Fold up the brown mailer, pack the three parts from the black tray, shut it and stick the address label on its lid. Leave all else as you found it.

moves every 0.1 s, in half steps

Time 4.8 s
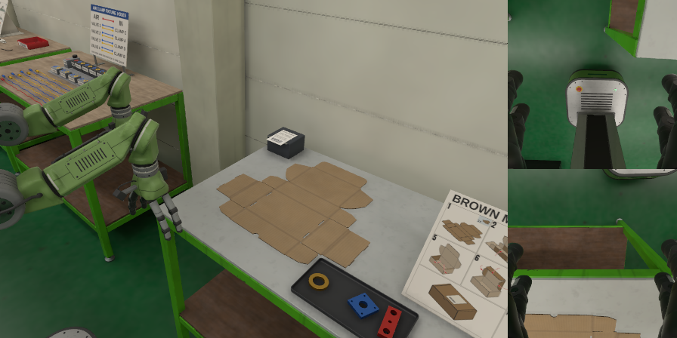C533 R435662434500600500424500565126t518426647i518574647m482574647r482426647e371615393 L397662515500600500576500435126t518574647i518426647m482426647r482574647e331616478

R498498499 L497498501t500499500i500501500m500501500r500499500
R522472529502498497500t500502501i500497501m500497501r500503501 L488474553522496494500t500498501i500504501m500504501r500496501
R558430575505498491500t500509503i500487504m500487504r500513504 L472434636556492487500t500491503i500514504m500514504r500486504
R579400606509496489500t500503501i500496502m500496502r500504502 L457396685579488483500t500495500i500504500m500504500r500496500
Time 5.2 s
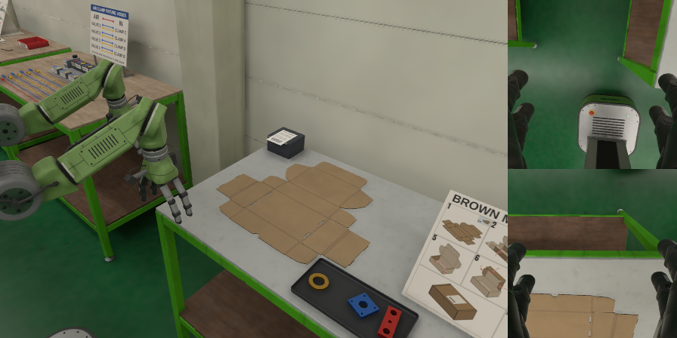C533 R444653444504600502423501564120t518431648i518567649m482567649r482433649e378613398 L394653534506596526579512439120t518569648i518433649m482433649r482567649e329616478

R586394615509496489500t500509502i500487503m500487503r500513503 L444370692588488484500t500494502i500509503m500509503r500491503
R569406596511496485500t500497498i500504497m500504497r500496497 L435342675591488486500t500487502i500520503m500520503r500480503
R540424567516494481500t500501500i500498500m500498500r500502500 L427318654596488491500t500500499i500500498m500500498r500500498
R515440546517494480500t500510501i500486502m500486502r500514502 L422296621597490496500t500502497
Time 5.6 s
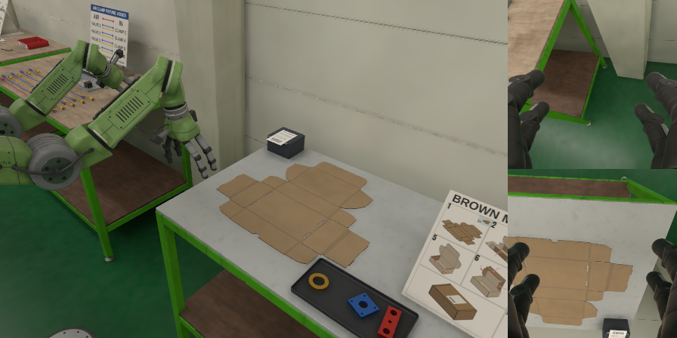C533 R457635464514598511421504562117t518432648i518565649m482565649r482435649e393604411 L381617573509559580585537463102t518562649i518444650m482444650r482557650e323618479

R505446535516494481500t500503499i500500498m500500498r500500498 L423280589598492499500t500504497i500491496m500491496r500509496
R505446535516494484500t500502498i500503497m500503497 L429274554599496504500t500498499i500498498m500498498r500501498
R509446540515496486500t500498497i500507496m500507496r500493496 L440272523599498509500t500495499i500503499m500503499r500497499
R506452538514498487500t500502499i500501498m500501498r500499498 L459280490596502514500t500494500i500504500m500504500r500496500
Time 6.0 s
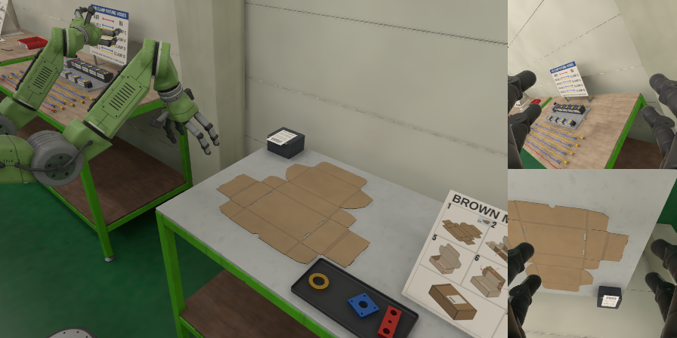C533 R459623472525594522420507559110t518437647i518564647m482564647r482437647e394604414 L367567583506493600584554498106t518561647i518439647m482439647r482560647e319619479

R499458530514498487500t500504499i500497499m500497499r500503499e501506510 L477292459595506520500t500495500i500504500m500504500r500496500e492504498
R498460524513498489500t500505500i500495500m500495500r500505500 L497312429592510528500i500505500m500505500r500495500
R498460524512498491500t500504501i500495501m500495501r500505501 L514336404588512535500
R493466517509498492500t500512501i500482502m500482502r500518502 L531374395577514538500t500498500i500504500m500504500r500496500
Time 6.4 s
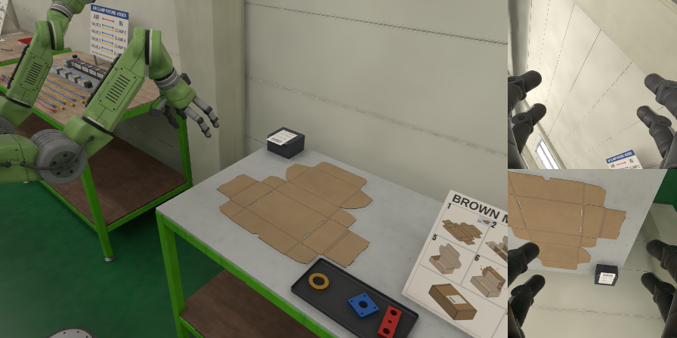C533 R459614479532590531420508559100t518443647i518558647m482558647r482442647e395604415 L368528567521438576572562531097t518557647i518444647m482444647r482556647e317620479

R486480504508498493500t500499500i500498500m500498500r500502500 L545416399565514540500t500498500i500505500m500505500r500496500e486498496
R483490497507500495500t500500499i500498499m500498499r500502499 L552442407557514540500t500496500i500505500m500505500r500495500
R479496492506500497500t500498500i500502499m500502499r500498499 L557468410553514545500i500505500m500505500r500495500
R478498487506500497500t500502499r500501499 L565492413548514549500t500497500
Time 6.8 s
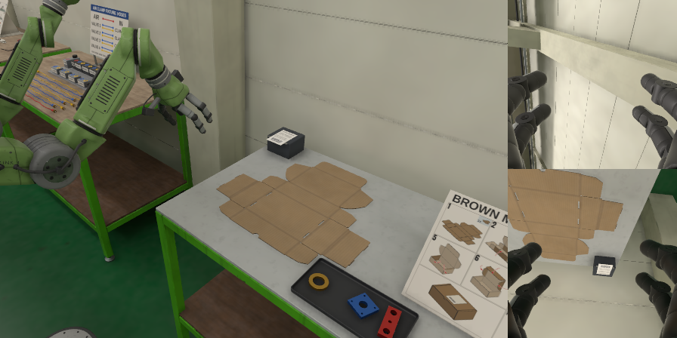C533 R456613478535587536420508559092t518445647i518553647m482553647r482447647e392605413 L381517547549425545555566550088t518553647i518449647m482449647r482550647e312615475

R474500485506500497500t500505500i500496500m500496500r500504500 L571514414544514556500t500497500i500505500m500505500r500495500
R471504483506500497500 L581546417544514567500t500497500
R472506481508502498500t500511500i500485500m500485500r500515500 L583580428541512577500t500496500i500505500m500505500r500495500
R475506483507502500500t500502500i500498500m500498500r500503500 L575610446534508580500t500496500i500504500m500504500r500496500e486472485
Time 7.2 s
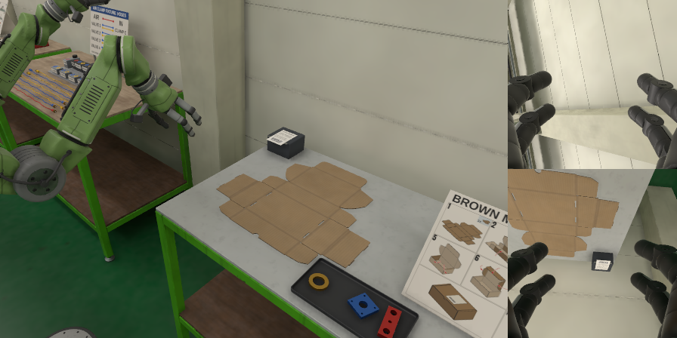C533 R450613475537584540421506560076t518453647i518545647m482545647r482456647e386609408 L399530529584449519526568568080t518549647i518454647m482454647r482546647e306605468

R479502488505502499500t500502500i500496500m500496500r500504500 L559632467528506583500t500492500i500505500m500505500r500495500e493488496
R488496497505502499500t500499500 L538648487521500586500t500496500i500504500m500504500r500496500e497498501
R494492503504502500500t500502500i500496500m500496500r500503500 L513656505517494586500t500497500i500503500m500503500e499500502
R497488505503502502500t500504500 L487656518514490584500t500497500e499496502
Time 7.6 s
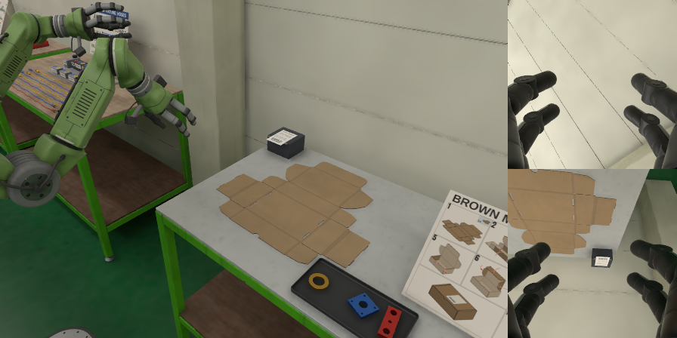C533 R448613475538582542421505562074t518453647i518543647m482543647r482457647e383611405 L406564528598504517484560579070t518544647i518458647m482458647r482542647e304604467

R497490505504502500500t500505500 L463650527511488585500t500495499i500508499m500508499r500492499e501496503
R496492502t500505500 L439640534508484581500t500499500i500501500m500501500r500499500e502496504
R497492501502502501500i500495499m500495499r500506499 L420628539508478578500t500499500r500501500e501494503
R497492501503502502500t500501500i500499500m500499500r500501500 L404610541507476576500e502496504
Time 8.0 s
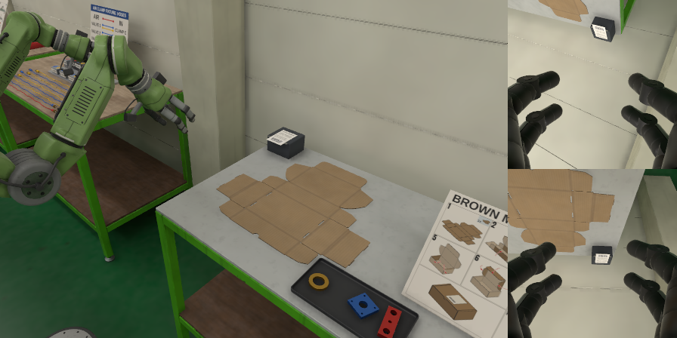C533 R448611476538581544422503563065t518459647i518540647m482540647r482461646e384610406 L391595536577555532445533577065t518541647i518460647m482460647r482540646e304604467

R497496501503502502500t500501500 L393594542504474572500i500498500m500498500e502494504
R497498501502504501500i500502500m500502500 L383576538504474569500e504496505
R497498501502504501500e499498502 L398552529504478558500e507504508
Re502504501 L444526513502486532500e507502508
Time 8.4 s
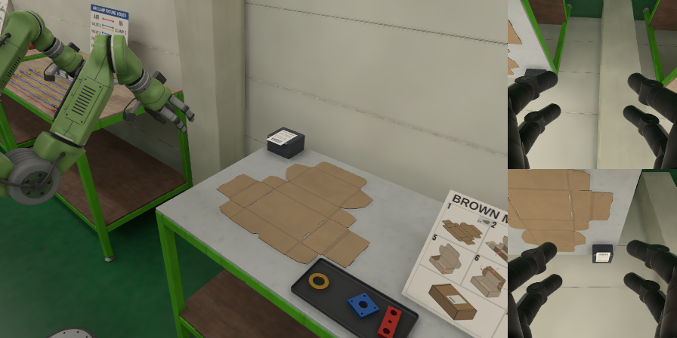C533 R447611476538581544424501565065t518459647i518541647m482541647r482460647e383610406 L370609544543579543426504567066t518541647i518459647m482459647r482541646e304604467

R498498499502502501500e502502501 L485506503e504500505
hold
hold
hold
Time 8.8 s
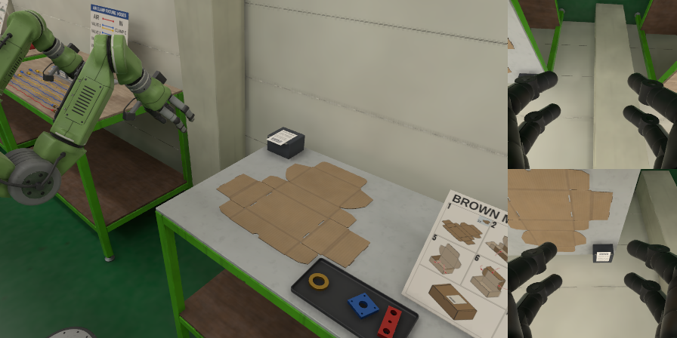C533 R447610476538581544424500565066t518459647i518541647m482541647r482460647e384610406 L368610545538581545424500565066t518541647i518459646m482459646r482541646e305604467

hold
hold
hold
R498498496 L498498496
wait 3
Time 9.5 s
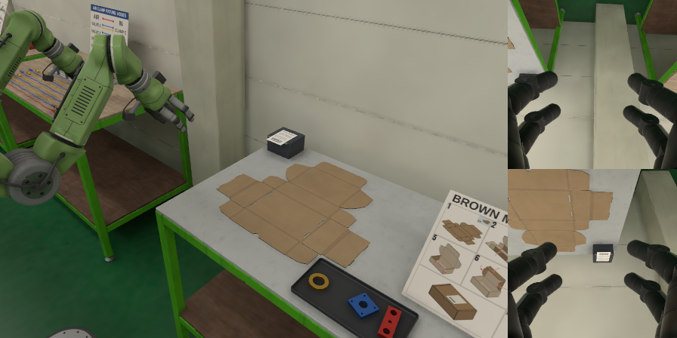C533 R447610476538581544424500565066t518459647i518541647m482541647r482460647e383610406 L368610545538581545424500565066t518541647i518459646m482459646r482541646e305604467

B500498500
B501492500
B503483499
B505473499
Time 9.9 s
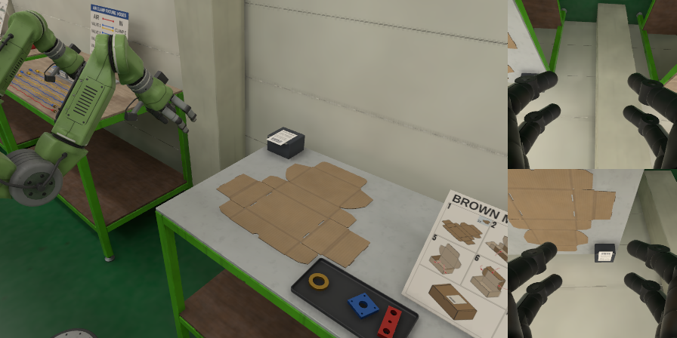C533 R450610474539581544424501565066t518459647i518541647m482541647r482460647e386610404 L371611543539581544424501565066t518541647i518459646m482459646r482541646e308604465

B506463498
B507454498
B509448497
R501500494 B510444497
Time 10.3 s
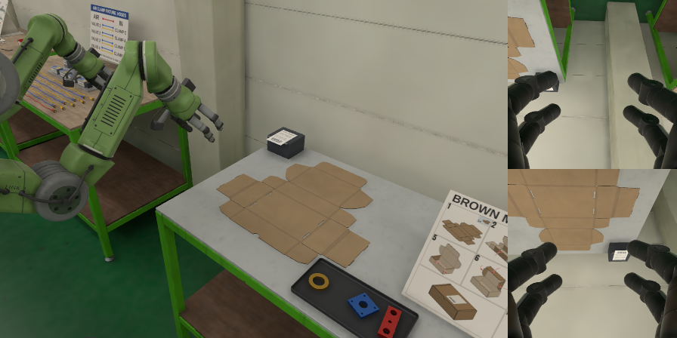C533 R467610463539581544425500566066t518459647i518541647m482541647r482460647e403610393 L388610532539581544425500566066t518541647i518459646m482459646r482541646e325604456

B510441497
B509440498
B509441497
B509444497
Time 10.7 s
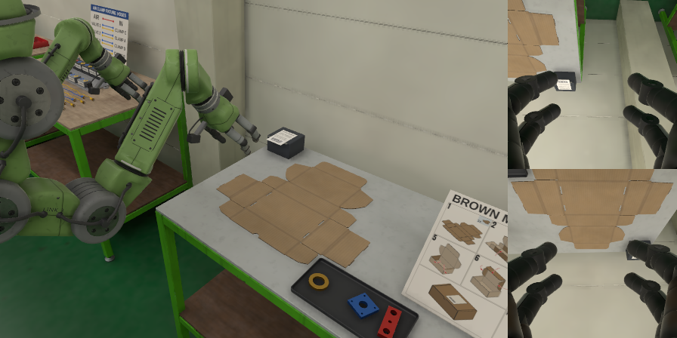C533 R493610446539581544425500567066t518459647i518541647m482541647r482460647e425610379 L414610516539581544425500567066t518541647i518459646m482459646r482541646e347604442

B509448497
B508454498
B506462498
B504471499
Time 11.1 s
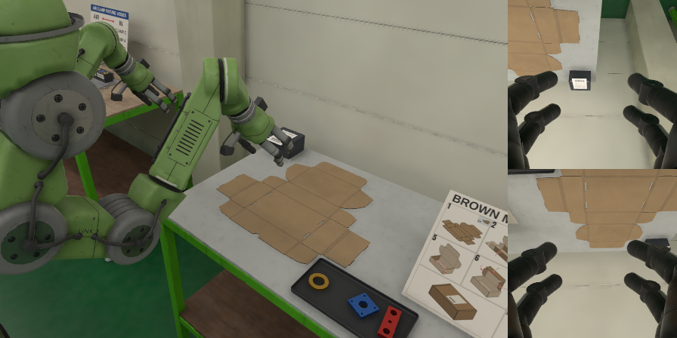C533 R510611435539581544426500567066t518459647i518541647m482541647r482460647e442610367 L432610505539581544426500567066t518541647i518459646m482459646r482541646e365604431

B503481499
B502491500
hold
hold
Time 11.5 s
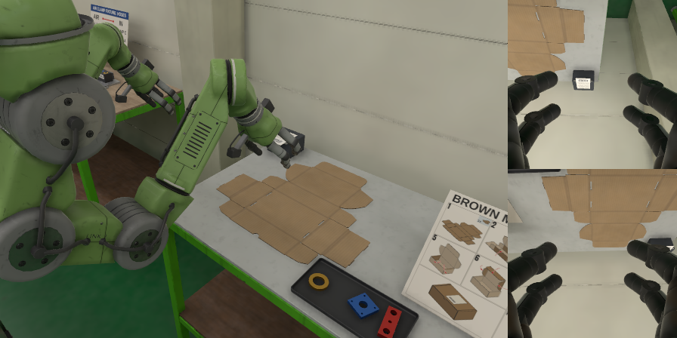C533 R512610433539581543426500567066t518459647i518541647m482541647r482460647e446610365 L435610503539581544426500567066t518541647i518459646m482459646r482541646e369604428

L497500501
hold
hold
hold
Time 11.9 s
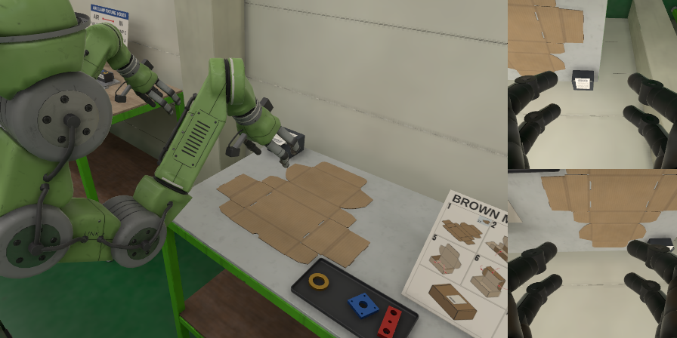C533 R512610433539581543426500567066t518459647i518541647m482541647r482460647e446610365 L434610504540581544426500567066t518541647i518459646m482459646r482541646e369604428

hold
hold
hold
hold
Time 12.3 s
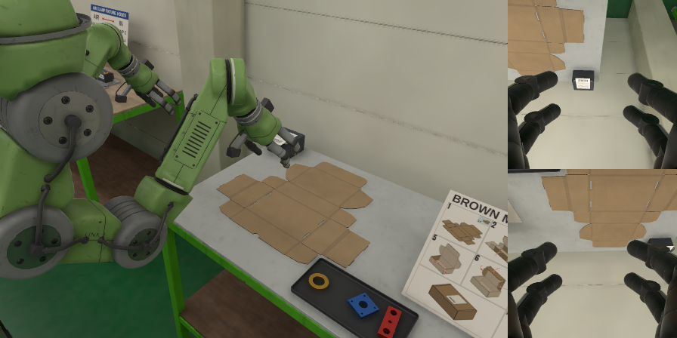C533 R512610433539581543426500567066t518459647i518541647m482541647r482460647e446610365 L434610504540581544426500567066t518541647i518459646m482459646r482541646e369604428

R498502499 L498502499
R499512497e500512500 L499510497e500512500
R499522497e502524501 L499520497e502524501
R499530497e502534501 L499530497e502534501
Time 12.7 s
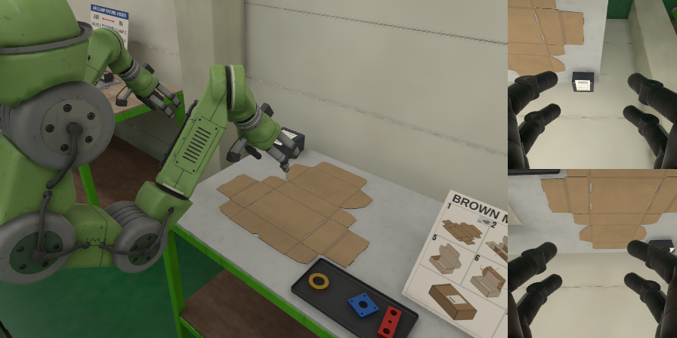C533 R512614433539581543426500567066t518459647i518541647m482541647r482460647e446613365 L434614504539581544426500567066t518541647i518459646m482459646r482541646e369607428

R498538499e500538500 L498538499e500538500
R498546499e496544498 L498548499e499544497
R498552499e497548496 L498552499e497548496
R499550497e498548499 L498548499e498548499
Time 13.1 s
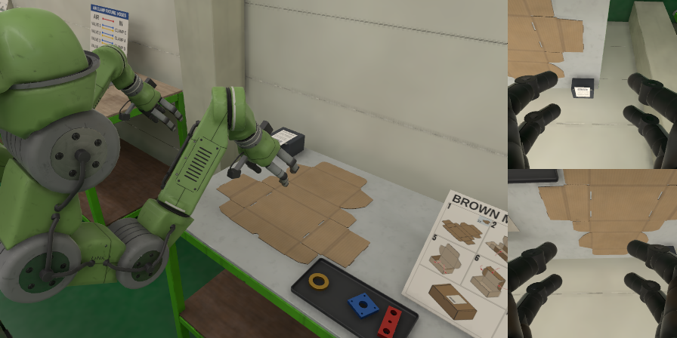C533 R512623433539581543426500567066t518459647i518541647m482541647r482460647e446622364 L434623504540581544426500567066t518541647i518459646m482459646r482541646e369616428

R499546497e500546500 L498544499e500546500
R498542499e502544501 L499542497e500544500
R498540499e502544501 L499542497e500544500
R498540499e502544501 L498542499e502544501
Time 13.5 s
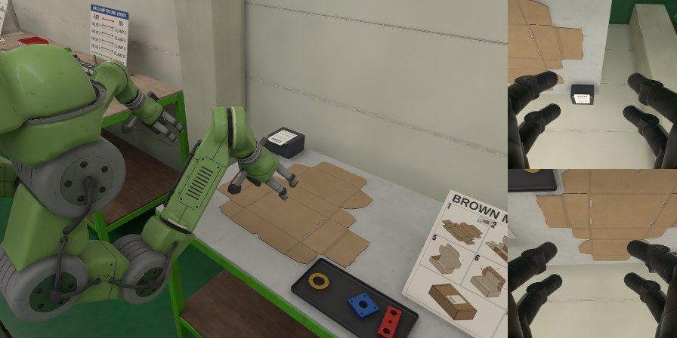C533 R512634433539581543426500567066t518459647i518541647m482541647r482460647e446632364 L434634504540581544426500567066t518541647i518459646m482459646r482541646e369626428

R499542497e500544500 L498542499e502544501
R499542497e500544500 L498542499e500544500
R498542499e500544500 L499542497e500544500
R498542499e500544500 L498542499e500544500
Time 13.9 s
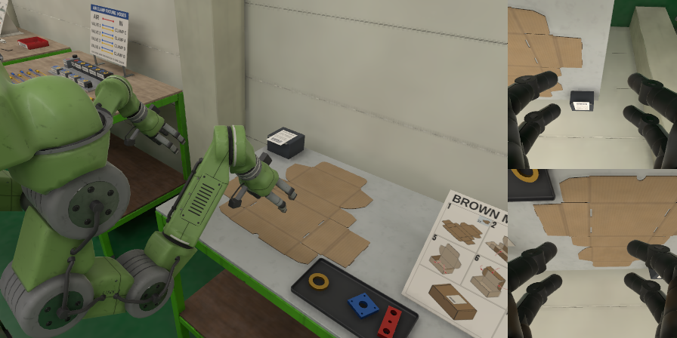C533 R512644433539581543426500567066t518459647i518541647m482541647r482460647e446642364 L434644504540581544426500567066t518541647i518459646m482459646r482541646e369636428

R498542499e500544500 L498542499e500544500
R498542499e500544500 L498542499e500544500
R498540499e502542501 L499540497e500544500
R499542497e500542500 L499540497e500542500
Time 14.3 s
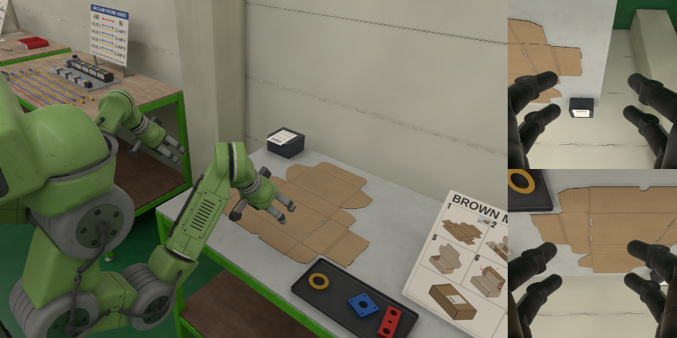C533 R512652433539581543426500567066t518459647i518541647m482541647r482460647e446651364 L434652504540581544426500567066t518541647i518459646m482459646r482541646e369645428

R499542497e500542500 L498542499e500542500
R498540499e500542500 L498540499e500542500
R498538499e502540501 L498538499e502542501
R498540499e500542500 L498540499e500542500
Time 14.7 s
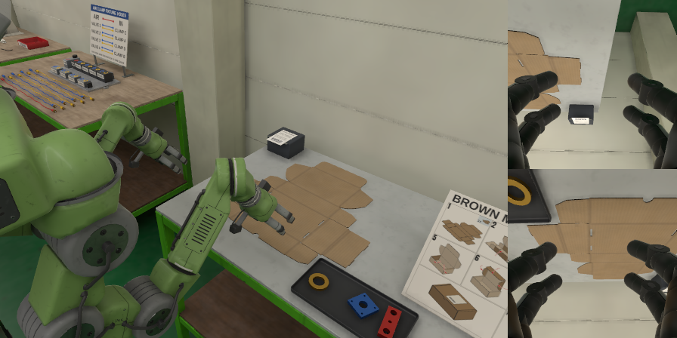C533 R512663433539581543426500567066t518459647i518541647m482541647r482460647e446660364 L434662504540581544426500567066t518541647i518459646m482459646r482541646e369654428

R499538497e502540501 L498538499e500540500
R499530497e503536504 L499530497e503536504
R498520499e504528505 L499520497e503528504
R498510499 Le503516504
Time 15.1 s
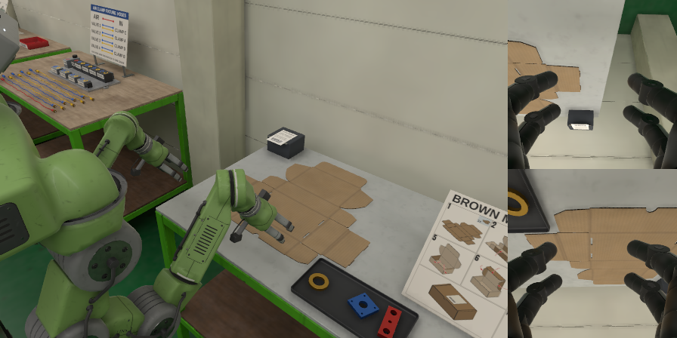C533 R512669433540581543426500567066t518459647i518541647m482541647r482460647e446668365 L434668504539581544426500567066t518541647i518459646m482459646r482541646e369662428

L498502499
hold
hold
hold
R515504515501500498500t500503500i500497500m500497500r500503500 L519506511501500498500t500497500i500503500m500503500r500497500
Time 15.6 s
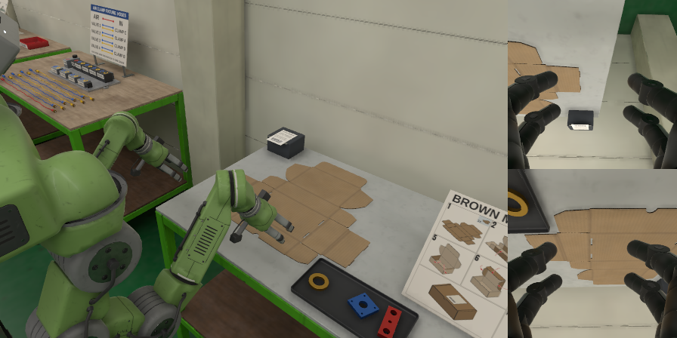C533 R512669434540581543426500567066t518459647i518541647m482541647r482460647e447668365 L435669504540581544426500567066t518541647i518459646m482459646r482541646e369663428

R535508533504502497500t500509500i500491500m500491500r500509500 L542512523504500497500t500491500i500509500m500509500r500491500
R554514550505502496500t500512500i500488500m500488500r500512500 L564518537507502495500t500488500i500512500m500512500r500488500
R567518562507502492500t500512500i500488500m500488500r500512500 L577520547508502493500t500488500i500512500m500512500r500488500
R574520564508504493500t500512500i500488500m500488500r500513500 L584522551507500492500t500488500i500512500m500512500r500488500
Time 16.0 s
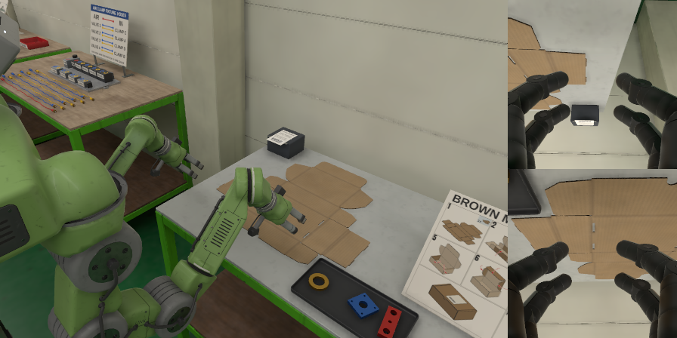C533 R523672444542579545427500568044t518470647i518531647m482531647r482470647e453669372 L447672512542578546426500568044t518530647i518469647m482469647r482531647e376664435

R576520560508504493500t500512500i500488500m500488500r500513500 L584522551508500493500t500488500i500512500m500512500r500488500
R579520552509502491500t500512500i500488500m500488500r500512500 L583522548509502491500t500488500i500512500m500512500r500488500
R581520547510502490500t500504499i500494499m500495499r500506498 L583520548509502491500t500496499i500505499m500505499r500495499
R587522541510502490500t500513495i500481493m500481493r500519492 L583520548509502491500t500487495i500519493m500519493r500481493
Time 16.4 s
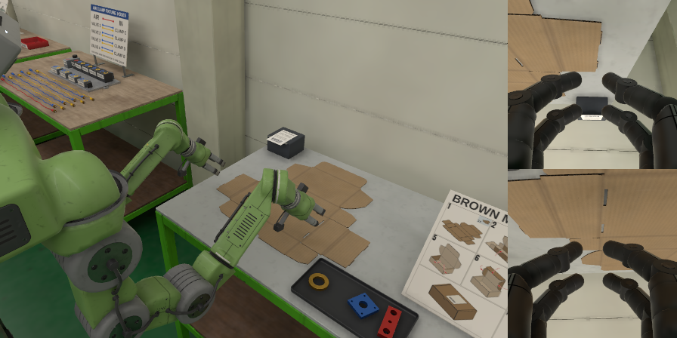C533 R543677457547573549428500569018t518484646i518517646m482518646r482484646e463668379 L468678524547573550427500568018t518516646i518482646m482482646r482518646e387664443

R591522534509500491500t500502500i500497500m500496500r500502500 L585522549509502491500t500498500i500504500m500504500r500496500
R593522530509500491500t500507498i500490497m500490497r500509497 L584522551509500491500t500493498i500510497m500510497r500490497
R592524528510500490500t500496502i500505503m500505503r500494503 L584520551509500491500t500504502i500495503m500495503r500505503
R593524526508500489500r500496502 L582520550509502491500i500496502m500496502r500504502
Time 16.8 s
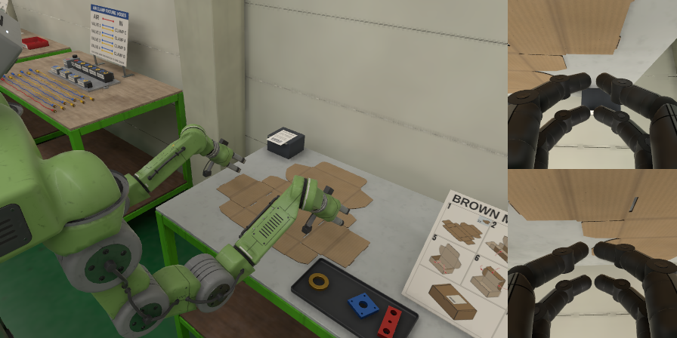C533 R563683464551568554428500569006t518488645i518510645m482511645r482490644e473665384 L487683535551568553427500569006t518512645i518490645m482490645r482511645e398661451

R592524523508502490500t500496502r500494503 L583522548509502491500t500504502
R584528526509502491500 L578528545509502491500
R574536523508500493500 L566534541508502493500
R548544517 L543544530506500494500
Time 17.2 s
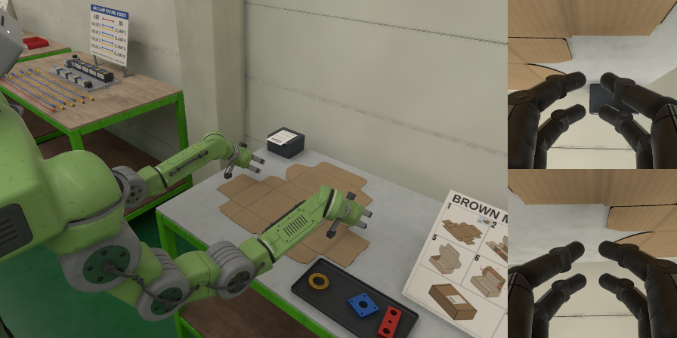C533 R581690470554563557428499569012t518485647i518514646m482514646r482486647e484660389 L504690545554563556428500570013t518515647i518486646m482486646r482514646e409655459

R524546511502502496500 L520548518
R506530506 L503532506
L497508501
hold
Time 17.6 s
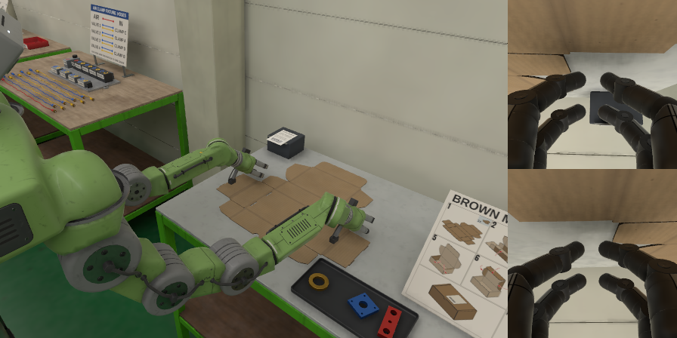C533 R583695471555562556428500570012t518485647i518514646m482514646r482486647e486659390 L505695547555562557428500569013t518515647i518486646m482486646r482514646e411654461

hold
R498500499
R498506499 L498504499
R498508499 L498508499
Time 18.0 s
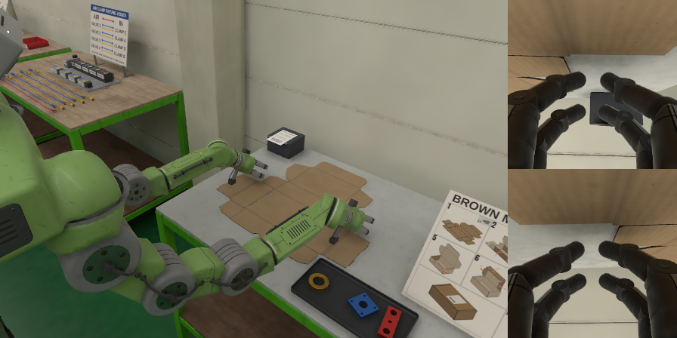C533 R583696471555562556428500570012t518485647i518514646m482514646r482486647e486659390 L505696547555561557428500569013t518515647i518486646m482486646r482514646e411654461

R498508499 L496510498
R498508499500498500500 L496510500
R498510499 L496510500
R498510499 L498508499
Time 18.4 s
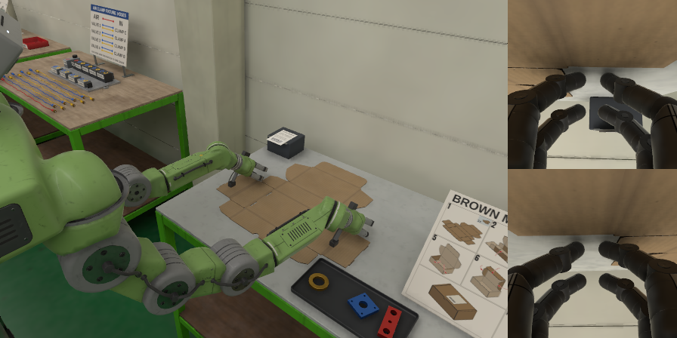C533 R583699471554562557428500569012t518485647i518514646m482514646r482486647e486660390 L505699547555561557428500569013t518515647i518486646m482486646r482514646e411655461

R497508501 L498508499
R496510500 L496512498
R498498499 L498500499500500500500
R498498499i500501501
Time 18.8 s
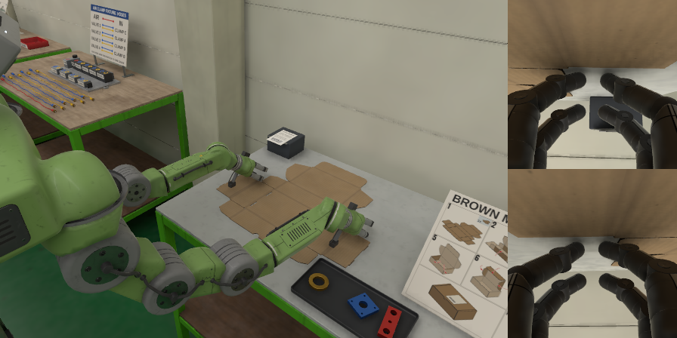C533 R583699471554562557428500569012t518485647i518514646m482514646r482486647e486659390 L505699547555561557428500569013t518515647i518486646m482486646r482514646e412655461

hold
Li500499501
hold
Li500498501
L496500498
R486500501 L484500500499500502500
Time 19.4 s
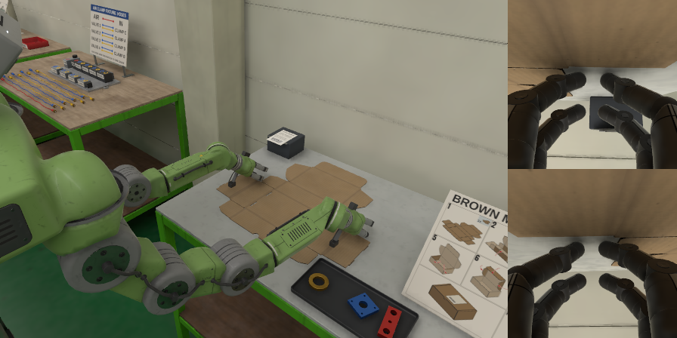C533 R583699471554562557428500569012t518485647i518514647m482514646r482486647e486659390 L505699547555561557428500569013t518515647i518486647m482486646r482514646e411655461

R469500503i500502500 L469502503
R458502511 L458502509499500502500
R457500520 L457502515
R461500524 L459504521499498502500i500501499
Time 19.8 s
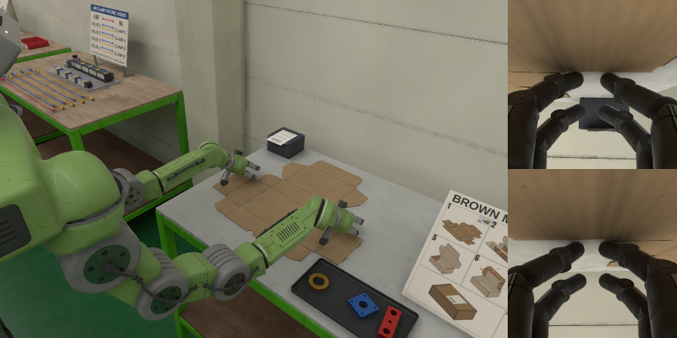C533 R575699474555562557428500569013t518485647i518514646m482514646r482486647e481663390 L497699549554562557428500569015t518515647i518483647m482486646r482514646e407658461

R463500525 L459504521
R463500525i500502501 L460502519499498502500i500502499
R464502524497498501500 L459502521
R464502524i500504502 L459502521i500502500
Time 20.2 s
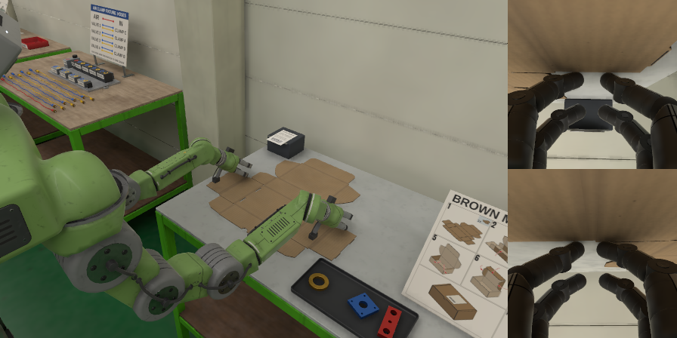C533 R568699479554562557427501569010t518485647i518512645m482514646r482486647e478664392 L489699554553563557427500568015t518514647i518484647m482486646r482514646e403659462

R461502524i500505502 L459502521499498502500i500503500
R466502520i500506502 L465502517
R475504516i500507502 L472502514
R486504508499498502500 L484502507
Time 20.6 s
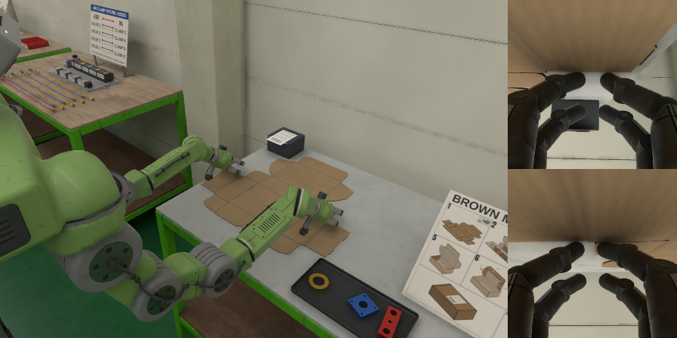C533 R562698484554562557427501569011t518485647i518512646m482514646r482486647e475665393 L483699557553563557427500568013t518514647i518486647m482486646r482514646e399660463

R494504503i500507502 L494502503
Ri500507503
R498504499500500500500i500507503
Ri500508503
R490504501 L494502499499500502500
